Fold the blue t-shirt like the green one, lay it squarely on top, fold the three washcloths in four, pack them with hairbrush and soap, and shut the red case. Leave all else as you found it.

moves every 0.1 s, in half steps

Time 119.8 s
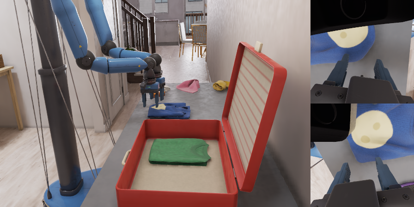C519 R489627611500600500598500481058e414555589 L498627643500600500413500548058e428554680

hold
hold
R500508500 L502506499
R498516501 L502516499
R498524501 L504524499
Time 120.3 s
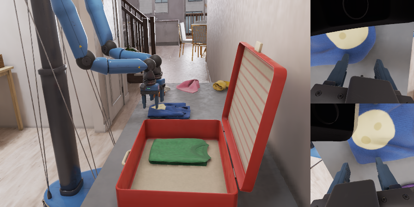C519 R489629611500600500598500480058e414555589 L498629643500600500412500548058e429554679

R497530502 L506530498
R497534502 L506532498
R497534502502498499500 L504532499
R497526502 L506526501
R498518501 L504518499500500500500
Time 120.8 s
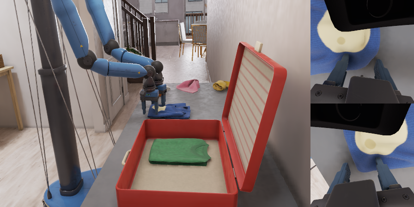C519 R488638612500600500598500481058e415554590 L500637642500600500412500548058e433552677

L500510500
R500502500
hold
hold
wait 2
R500502500
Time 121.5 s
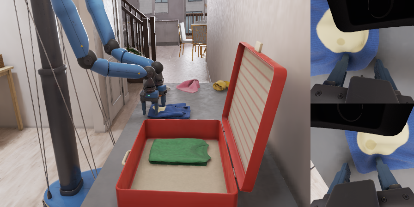C519 R488639612500600500598500481058e416554590 L500638642500600500413500548058e433552677

R500504500 L500504500
R500504500
R500506500 L500504500
R500506500
R500504500
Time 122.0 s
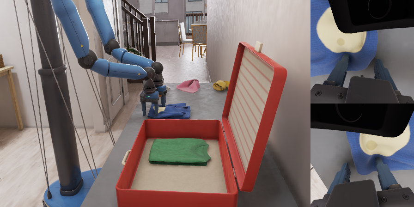C519 R488640612500600500598500481058e416554590 L500639642500600500413500548058e433552677

L498504501
R500504500
L500504500
R500504500 L501506502
hold
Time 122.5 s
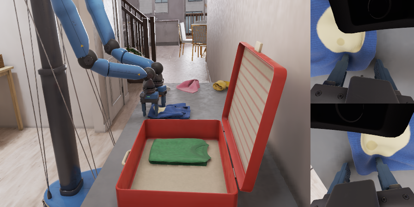C519 R488640612501600500598499481058e416554590 L500639642500600500413501549057e434552677

R500504500
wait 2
R499504498498500501500
R499504498498500501492 L498504501501500502492
R500504500 L500504500
R503504500 L503504500
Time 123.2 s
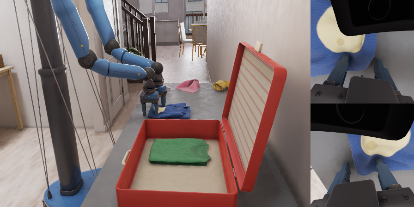C519 R488640612501600500598499481055e416554590 L500639642500600500413501549057e434552677

R506504498 L506504498
R509506496501500502492 L509504496
R512504496 L511504494501500502492
R510504497500500503492 L511504494
R513506498 L509506496501500502492
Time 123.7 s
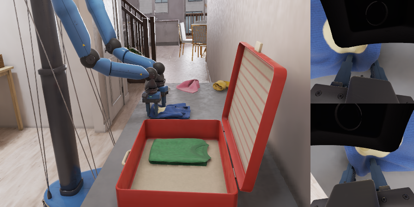C519 R491640611500600500598500481033e419553591 L502639641500600500413500549035e436551675

R512506496498500501492 L512504493
R512506496500500500500 L511506494501500502492
R508508497501500502492 L509506496
R506506498 L506506498501500502492
R503506498498500501492
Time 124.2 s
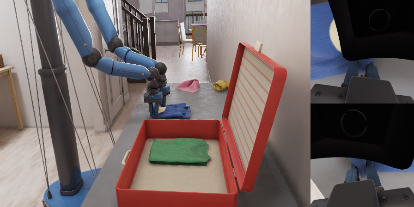C519 R493640611501600500598500482015e422552591 L505639640500600500413500549019e440549674

L500506500501498502492
R500508500500502500494
L500506500500500500494
R500506497500500500496
hold
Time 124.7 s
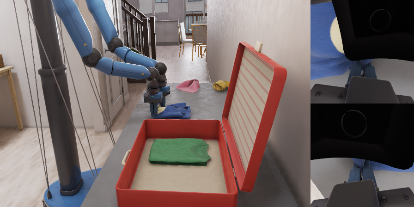C519 R494640611501600500598499481009e422553591 L505639640500600500412500548010e440549674

hold
L500506500501500502496
R502508499500500503496
hold
hold
R499506498
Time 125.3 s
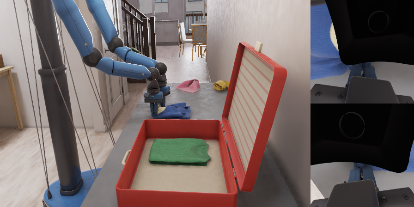C519 R494640611500600500598500481008e422552591 L505639640500600500412500548009e440549674

hold
hold
hold
R502504496499500498500 L495502504500494500500
R505498494499498498500 L492498506500486497500
R510488490499496498500 L492492509500478497500
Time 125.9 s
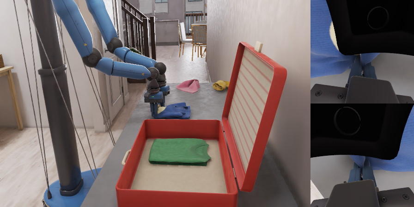C519 R494640610501600500598499482008e422553591 L504639640501600500410501544009e438550675

R514478489499494498500 L492482509500472497500
R514472489499494496500 L494474509499468496500
R514466492499496496500 L496468508499468496500
R514462492499496496500 L500464507499474496500
R514458492498496494500 L504460505500480493500
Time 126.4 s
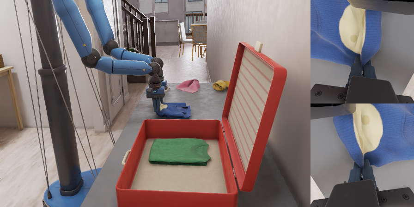C519 R498632608505600500599495487008e420553590 L503631642505600500402505518009e431553678

R517452493497498490500 L510452503497488490500
R518446494498500487500 L515446504499496488500
R518442494498500487500 L521442502499500488500
R521440495498500487500 L524442499498500487500
R525444494499500488500 L529444499499500486500
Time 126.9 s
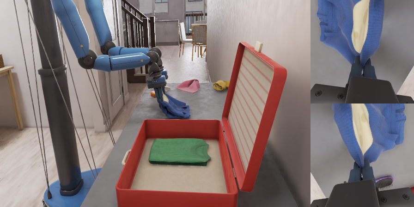C519 R503616607516599498598484488008e416554589 L507616643516599498402516512009e427554680

R531450495499500488500 L533448498501500487500
R538452494498500487500 L538450497499500488500
R540452493496500488500 L540452498499500488500
R540452493497500490500 L539452496499500488500
R538450494499500488500 L539450496498500487500
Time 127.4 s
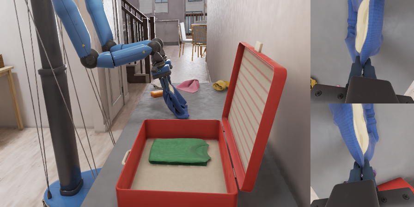C519 R513602605527596497596473489008e420553590 L517602641527596497405527512009e430553679

R535450494499500488500 L538448497499500488500
R534448495497500490500 L535448497500500490500
R534448495498502491500 L533448498500500490500
R532448496498502491500 L533448498500500490500
R532446496497500490500 L532446496498500491500
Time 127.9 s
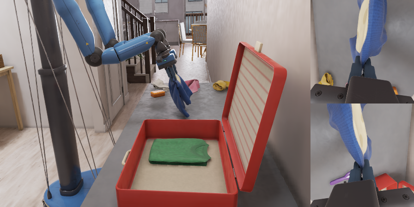C519 R523588604536593496593464488008e426551590 L526588640536593496408537512009e435551677

R529448496498500491500 L530448497498500491500
R525458497500500493500 L526456498500500493500
R518470497498500494500 L517468500501500494500
R508484497 L507484500
hold
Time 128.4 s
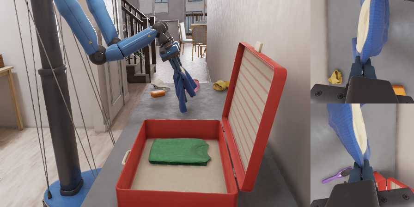C519 R528579604541591495590459489008e430550591 L532578639541591496410541512009e439550675

L500498500499500498500
hold
L501500502
R502500499
hold
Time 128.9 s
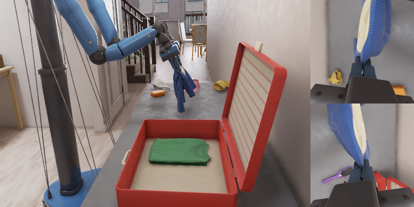C519 R528578604541591494590459489008e430550591 L532578639541591495410542511009e439550675

hold
hold
hold
hold
hold
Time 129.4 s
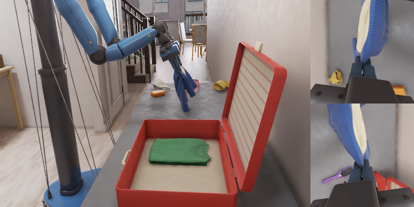C519 R528578604541591494590459489008e430550591 L532578639541591495410542511009e439550675

hold
hold
hold
hold
hold
